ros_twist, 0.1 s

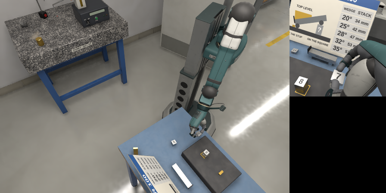R 195 -581 158, 44 -19 -88, -39 -92 1, 11, tips 17 28 106, 18 63 108, 6 44 65. Base. Camera 223 -1096 1047, -36 49 -79, 80 60 0

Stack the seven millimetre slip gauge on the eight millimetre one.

twist: {linear: {x: 0.000, y: 0.000, z: 0.000}, angular: {x: 0.00, y: 0.00, z: 0.00}}
gripper: {position: 0.007}
thumb: {thumb_x: 0.000, thumb_y: 0.000, thumb_z: 0.000}
index: {index_x: 0.000, index_y: 0.000, index_z: 0.000}
middle: {middle_x: 0.000, middle_y: 0.000, middle_z: 0.000}
cmd_vel: {linear: {x: 0.192, y: -0.001}, angular: {z: -0.17}}
